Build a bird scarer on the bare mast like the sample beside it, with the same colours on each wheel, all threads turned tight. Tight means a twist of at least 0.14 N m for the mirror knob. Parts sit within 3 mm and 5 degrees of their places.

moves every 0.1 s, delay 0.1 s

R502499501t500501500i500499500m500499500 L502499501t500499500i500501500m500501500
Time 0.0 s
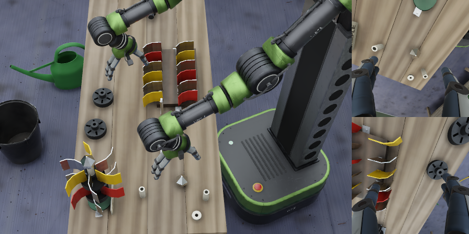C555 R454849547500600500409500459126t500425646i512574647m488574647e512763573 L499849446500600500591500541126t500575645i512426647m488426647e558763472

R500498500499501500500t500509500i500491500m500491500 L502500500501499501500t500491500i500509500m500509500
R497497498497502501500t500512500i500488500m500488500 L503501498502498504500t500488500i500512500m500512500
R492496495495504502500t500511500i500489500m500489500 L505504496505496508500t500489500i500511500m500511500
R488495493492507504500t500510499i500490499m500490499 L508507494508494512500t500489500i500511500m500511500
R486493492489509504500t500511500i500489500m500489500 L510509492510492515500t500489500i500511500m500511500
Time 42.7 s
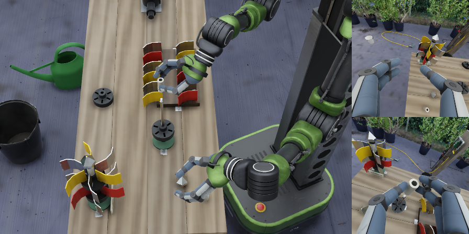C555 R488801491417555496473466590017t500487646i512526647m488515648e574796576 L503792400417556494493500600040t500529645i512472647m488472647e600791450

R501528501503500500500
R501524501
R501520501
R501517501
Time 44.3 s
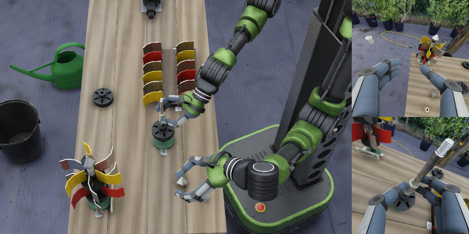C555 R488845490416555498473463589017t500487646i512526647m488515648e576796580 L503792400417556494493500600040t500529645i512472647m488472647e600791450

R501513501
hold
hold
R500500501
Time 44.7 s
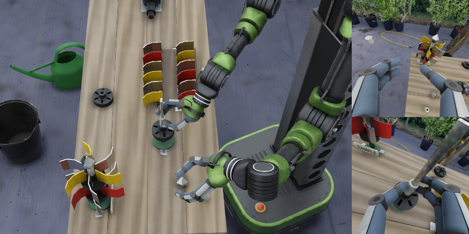C555 R488850490417555498473463589017t500487646i512526647m488515648e576796579 L503792400417556494493500600040t500529645i512472647m488472647e600791450

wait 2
R501500501t500499500m500496499
Rt500499500m500499500
R505498502t500499500i500502500m500502500
R509494502t500498500i500503500m500503500
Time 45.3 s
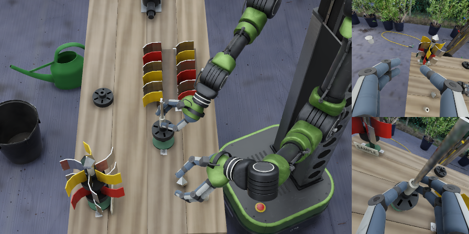C555 R488850490417555498473463589019t500485646i512526647m488516648e576796579 L503792400417556494493500600040t500529645i512472647m488472647e600791450

R516489503500501499500t500497500i500505500m500504500
R522486505500502496500i500502500
R525485508499505489500t500495500i500498500m500504499
R525487512498508482500i500495500m500502499
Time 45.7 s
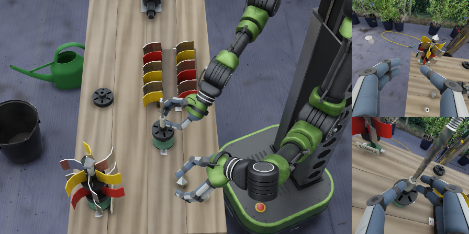C555 R492848491417556498473464589025t500483646i512530647m488519649e577796581 L503792400417556494493500600040t500529645i512472647m488472647e600791450

R523492519498512474500t500497499i500493500m500501498
R522496526498515469500i500493500m500499499
R521502534498516466500i500494500
R520506542498516466500
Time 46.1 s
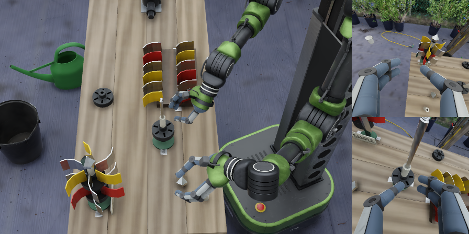C555 R500845496434575505476472593026t500479646i512523647m488521647e578796583 L503792400417556494493500600040t500529645i512472647m488472647e600791450

R519511547498515467500
R517514550498515469500
R515518552499513471500
R513520553499512474500
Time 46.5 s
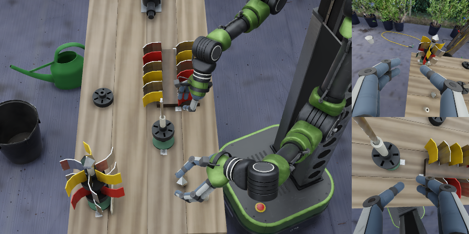C555 R507849510468594512484482597024t500479645i512520647m488520647e582795584 L503792400417556494493500600040t500529645i512472647m488472647e600791450

R512521551499511476500
R510520547498510479500
R507516537499507485500
R505511525499505490500
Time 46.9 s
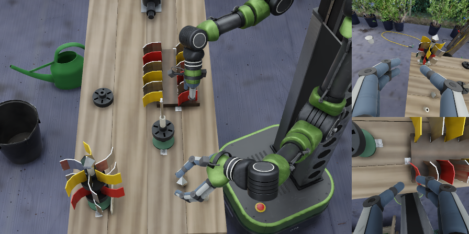C555 R511855525494599513491487599024t500479645i512520647m488520647e586795582 L503792400417556494493500600040t500529645i512472647m488472647e600791450

R503506514
hold
hold
hold
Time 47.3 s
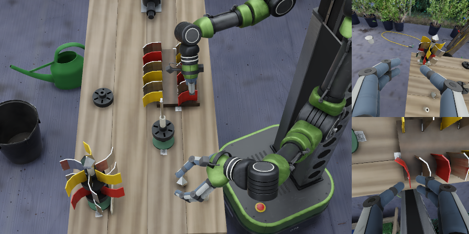C555 R513859533506599511496489599024t500479645i512520647m488520647e587795581 L503792400417556494493500600040t500529645i512472647m488472647e600791450

hold
R501503501t500505500i500495500m500495500
R501507500500501499500
R501513500i500495500m500494500
R501517500t500505500i500495500m500494500
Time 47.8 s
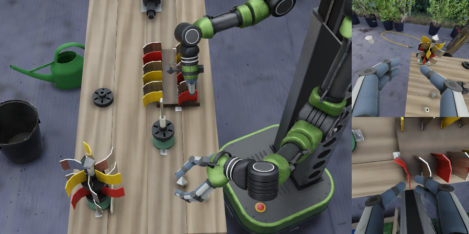C555 R513860533507599511496489599017t500483645i512516647m488516647e587795581 L503792400417556494493500600040t500529645i512472647m488472647e600791450

R501518500t500505500i500495500m500494500
R501515500i500495500m500494500
R501510500t500505500i500494500m500494500
Rt500505500i500494500m500494500
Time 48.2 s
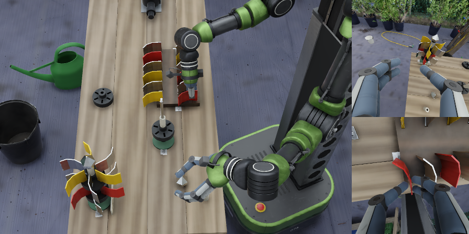C555 R513865533507599511496489599006t500488645i512511647m488510647e586795581 L503792400417556494493500600040t500529645i512472647m488472647e600791450

R501501501t500505500i500494500m500495500
Rt500501500i500498499m500498499
Rt500509495i500492496m500491495
Rt500519489i500484492m500483491
Rt500526483i500479488m500478488
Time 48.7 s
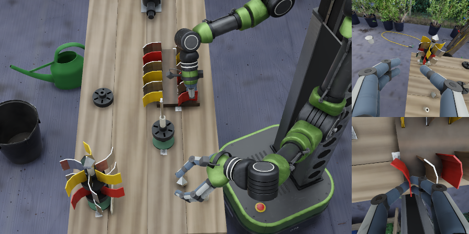C555 R513866533507599511496489599000t500491645i512506647m488506647e586795581 L503792400417556494493500600040t500529645i512472647m488472647e600791450

Rt500525485
R500495501
R500490501
R499481500
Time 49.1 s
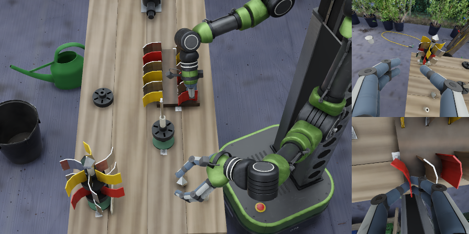C555 R513866533507599511496489599000t500493644i512506646m488506646e586795581 L503792400417556494493500600040t500529645i512472647m488472647e600791450

R496473498500499500500
R486466494500496500500
R476464489499494500500
R465466484499492499500
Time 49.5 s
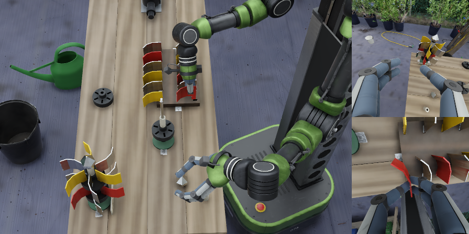C555 R511857532507599512494489599000t500493644i512506646m488506646e585795580 L503792400417556494493500600040t500529645i512472647m488472647e600791450

R458468480499490499500
R452471477499488498500
R449474475500487498500
R449478472500487497500
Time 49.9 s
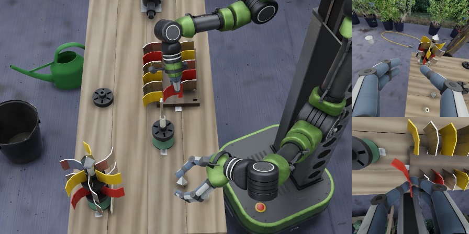C555 R497847525507599511483490598000t500493644i512506646m488506646e571796574 L503792400417556494493500600040t500529645i512472647m488472647e600791450

R451483470500486497500
R455488467500485498500
R460492464500484499500
R468497459500483500500
